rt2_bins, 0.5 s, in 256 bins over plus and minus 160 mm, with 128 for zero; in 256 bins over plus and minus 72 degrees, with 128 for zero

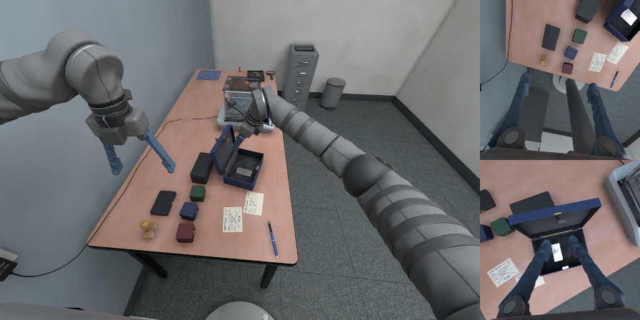R 687 78 185, 26 37 -89, 94 -30 15, 38. L 397 289 327, 0 0 -100, 15 -99 0, 124. Camera 100 8 688, 69 7 -72, 10 -99 0

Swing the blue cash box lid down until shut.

0 150 204 146 128 108 119 177 128 128 128 128 128 128 0
